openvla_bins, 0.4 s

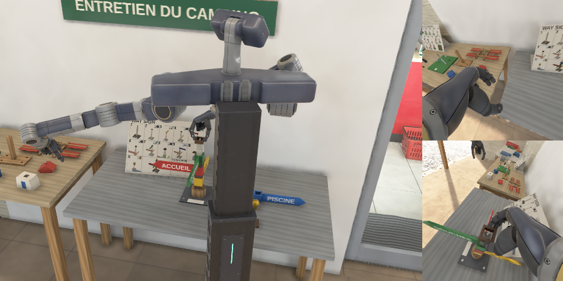R -54 -13 1840, -11 98 15, -97 -14 20, 35, tips 15 18 124, 24 68 125, 6 69 125, -10 43 56, -22 42 51. L -657 64 1714, 35 71 61, 47 43 -77, 56, tips 15 -12 125, 24 -82 125, 6 -83 125, -10 -40 66, -21 -40 59. Base. Camera 1938, 3 -88 -48

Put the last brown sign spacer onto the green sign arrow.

127 146 138 128 128 128 55 128 128 128 128 128 128 128 128 128 128 128 128 128 128 128 128 128 128 128 128 128 149 128 128 128 128 128 128 128 128 128 128 128 128 128 128 128 128 128 128
